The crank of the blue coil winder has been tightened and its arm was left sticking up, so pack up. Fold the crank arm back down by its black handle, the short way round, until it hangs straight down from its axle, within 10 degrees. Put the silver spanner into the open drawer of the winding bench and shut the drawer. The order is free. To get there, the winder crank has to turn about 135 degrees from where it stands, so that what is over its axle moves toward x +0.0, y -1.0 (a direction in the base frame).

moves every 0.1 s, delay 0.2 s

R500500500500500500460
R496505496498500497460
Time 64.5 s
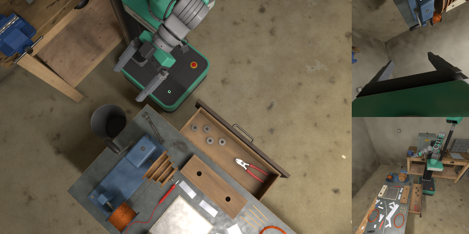C579 R463674306434550444560489420110e486613420

R491513490494500492460
R484525481489500485500
R478535472484500478500
R473543467483501471460
R472546465483501467460
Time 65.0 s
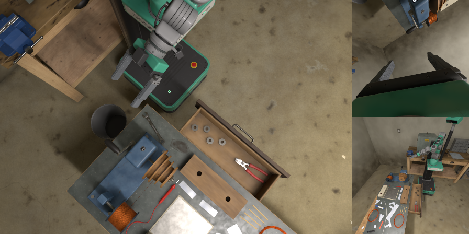C579 R457683299443553438555469423098e487613422

R473545466485502465461
R475543468487503463500
R477539472490505462500
R480535475493506461500
R484531479497506460500
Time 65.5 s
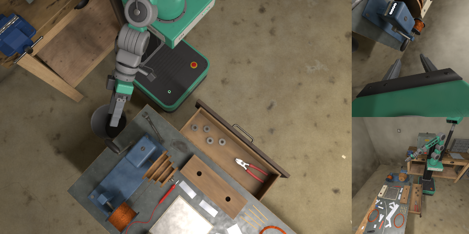C579 R444705283473563427518429432053e489614408

R488527482500507460500
R491523485504509461500
R494519488508510462500
R497519488510510467500
R501523486510508473500
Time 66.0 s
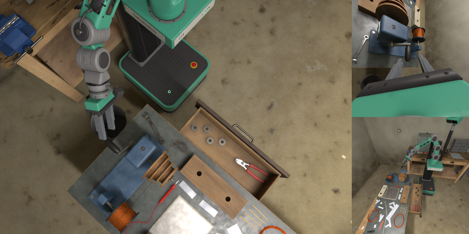C579 R439718274506572431461438432050e472619388

R505526483508506482500
R506525481504504490500
R506522482501502496500
R506519484
R503513488500500500500
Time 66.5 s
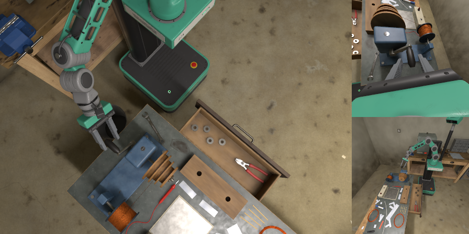C579 R440728267521575438440460431050e463627377

R502506494
hold
hold
hold
R500500500500500500470
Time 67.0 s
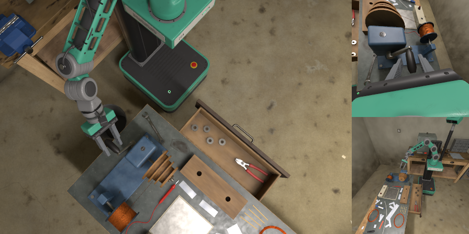C579 R441733263521575438440460431050e461631372

hold
hold
hold
hold
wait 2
R501501502500500500491
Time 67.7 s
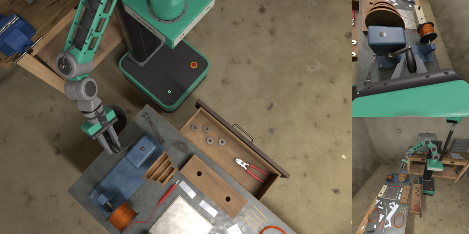C579 R441733263521575438440460431026e461631372

R500502500
R496508496
R491515491
R488526487
R489534487
R493536493
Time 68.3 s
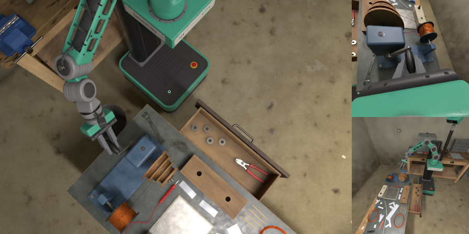C579 R440734262522576438439461431025e460633371

R497538497499500501510
R502538503499500501504
R508538509
R513534516
R516528519
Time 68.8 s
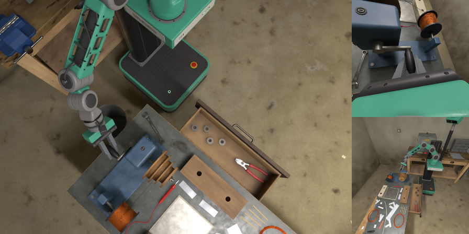C579 R438752259521575437439460431031e455643363

R522524526
R525517529
R522508526
R517505521500500500519
R511503513
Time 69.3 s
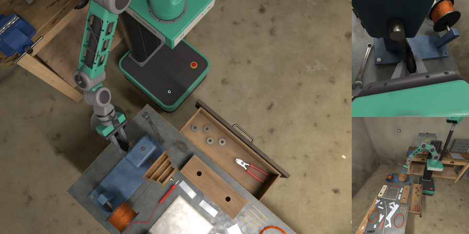C579 R445764268521575437440460431029e456644364

R506502507
hold
R500501500
hold
hold
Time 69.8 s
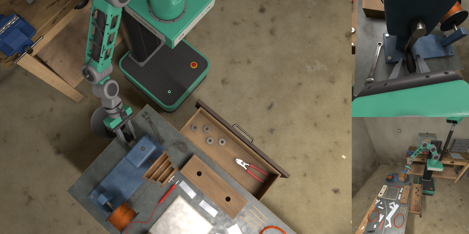C579 R450765273521575437440460431043e457641366

hold
hold
R498492507
R496483514
R494474520501501499500
R496473523502502496500
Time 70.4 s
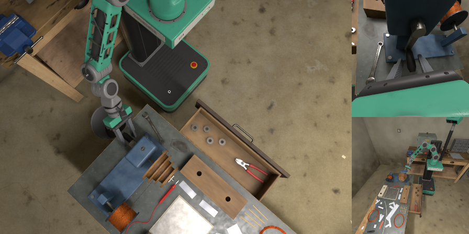C579 R449762276521575437440460431048e458639368

R504481522504505492500
R516495521507508488484
R529513520509510485500
R538527521510511483500
R542536520509511484500
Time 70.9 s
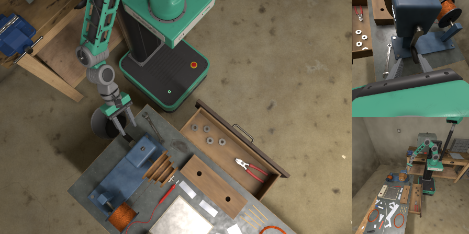C579 R454757287526577441428475435048e460632375

R540537517509510487500
R532531513507507491500
R522521509505505494500
R511511505
R504504502
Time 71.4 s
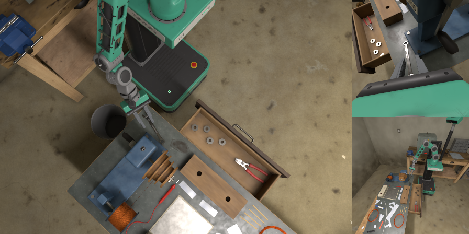C579 R470771294533578447417498445032e461637370

hold
hold
hold
R501505497
R502511495
R503516495
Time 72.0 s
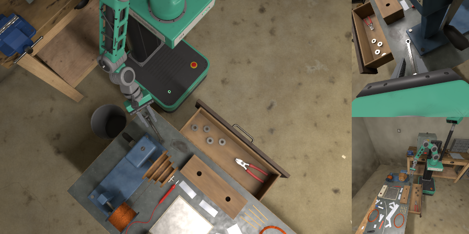C579 R472774294533578447416500446032e461639368

R503517495
R504516495
R503514495500500500468
R502509497
hold
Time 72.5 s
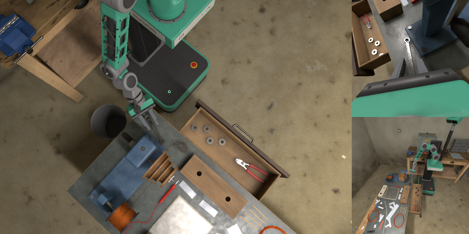C579 R473781292533578448416500446032e459645363

R500501500
hold
hold
hold
hold
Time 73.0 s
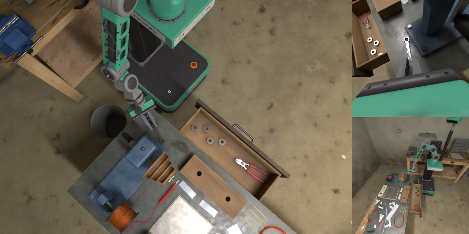C579 R474783291533578448416500446013e459646362

hold
R501489502
R503479504
R514477504500498500500
R530483504500496499500
R548491502500495499500
R561496500500495500500
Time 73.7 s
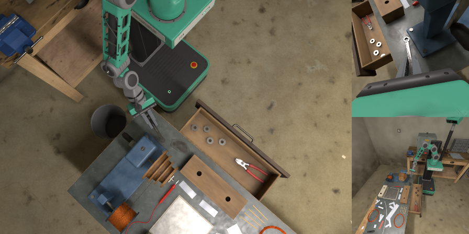C579 R477776293534578448417500445013e464640365

R568501498500495500500
R569503495500496500500
R567506489
R565509483499501499500
R562514474499502499500
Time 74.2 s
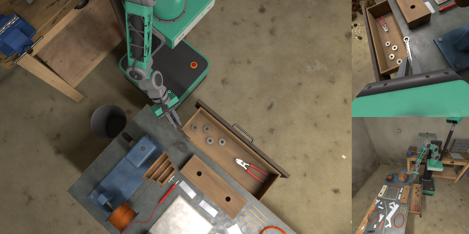C579 R507775292538578451421500439013e482638361

R557516468500502500500
R554518463500501500500
R553519461500499500500
R552520460499497500500
R551521459499495500500
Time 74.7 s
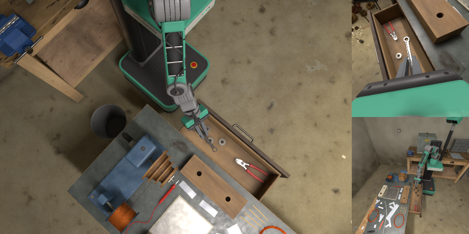C579 R537783278537578450420500440013e501649351

R546526462499495500500
R539531467500495500500
R526538477500496500500
R515541486
R505536494499499499500
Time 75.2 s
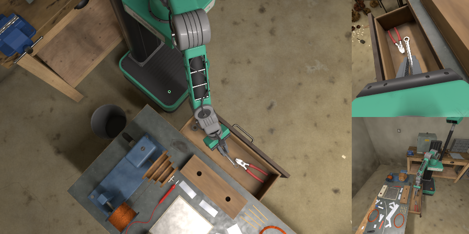C579 R560796260541579454425500434013e512671343

R500527497
R498520499
R498517499500500500517
R499511499
Re502501497
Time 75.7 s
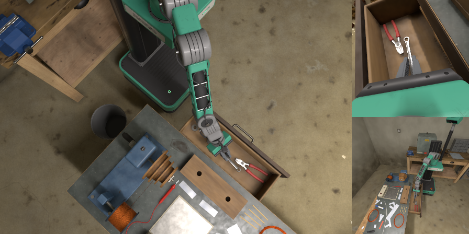C579 R563810257542578454426500433013e513683340

hold
hold
hold
hold
hold
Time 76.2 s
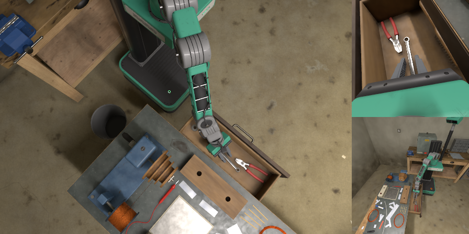C579 R562813257542578454426500433030e513685340

hold
R500489500
R500475501
R501456503500501500500
R502449509500502500470
R507450521500505500500
R511461536500509500500
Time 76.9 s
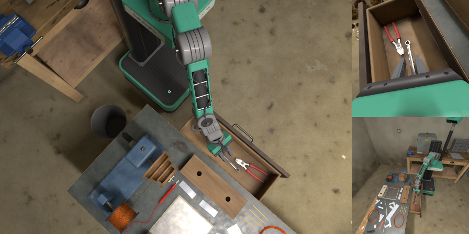C579 R562804258542578453426500433030e513677341

R516472550500513500500
R517481559500517500500
R515492564500521500500
R512502566500526500500
R505516562499530500500
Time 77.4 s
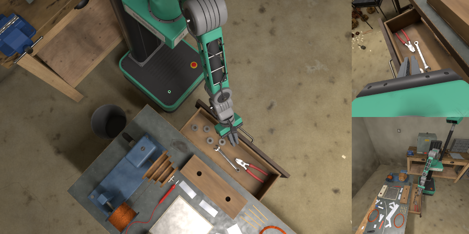C579 R568785279532577445413501450000e525651359

R500527554498533501500
R493535539498530501500
R490536522498524500500
R487533506499515500500
R489526497
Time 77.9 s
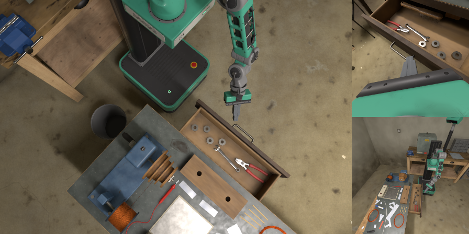C579 R569796304503577436400500496000e547661375

R493515495
Re504505496
hold
hold
hold
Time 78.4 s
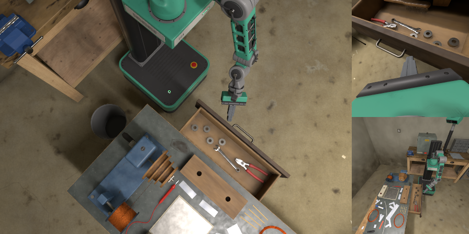C579 R565805304497576435400500505000e549668374

R495500494
R489500487
R482500480500501500500
R479500476
R472500468
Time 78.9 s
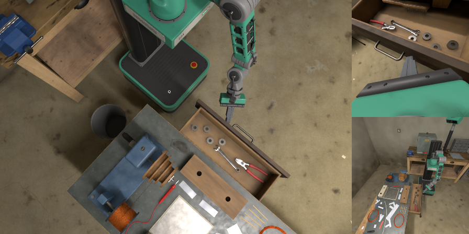C579 R562805300497576435400500505000e547668370

R468500463
R465499461
R464499460
R465499461
R465499461
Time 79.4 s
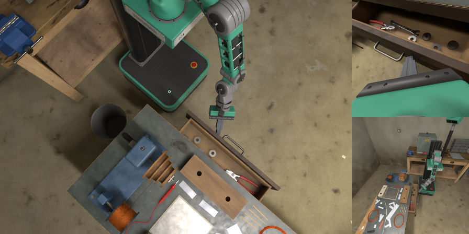C579 R548805283497577436400501505000e535668358

R467499464
R471498468
R478498476
R485498483
R489499488
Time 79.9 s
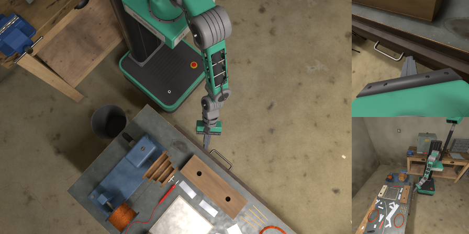C579 R534805268497577436400501505000e525669350

R491499490
R493499493
hold
hold
R505494510
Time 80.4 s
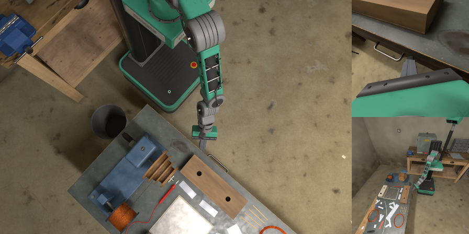C579 R530805264497576436400501505000e520670347

R512489521499500501540
R518482533499500500540
R518478538500500500540
R515473539500500500540
R512470537500500501540
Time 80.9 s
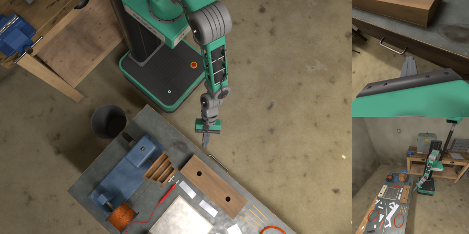C579 R535800273497576435400500505000e524666351

R510469537500500501540
R510469535501500500540
R508474531501501500540
R506479524500501500540
R504489514500500500540
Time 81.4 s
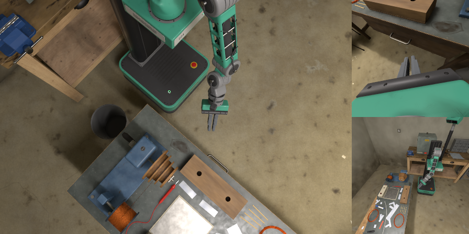C579 R541784292497576435400500505018e529647367

R502496506500500500540
R500500500500500500540
R500500499500500500540
R500499500500500500540
R500500500500500500540
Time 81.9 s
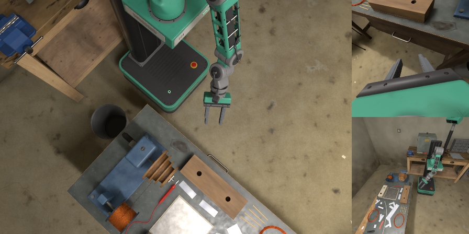C579 R542781296497576435400500505058e529644370

R500500500500500500539
hold
hold
hold
hold
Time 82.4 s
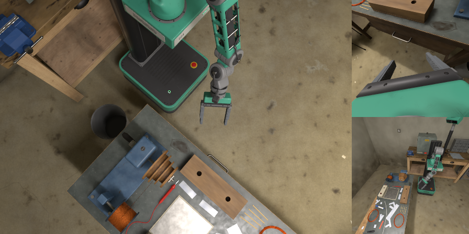C579 R542781296497576435400500505108e529644370

hold
hold
hold
hold
hold
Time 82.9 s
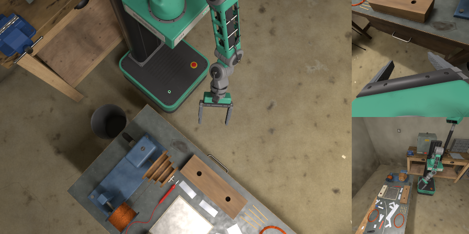C579 R542781296497576435400500505110e529644370

hold
hold
hold
hold
hold
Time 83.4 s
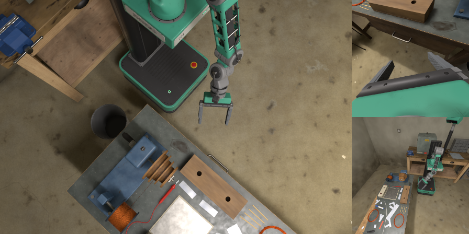C579 R542781296497576435400500505110e529644370

done
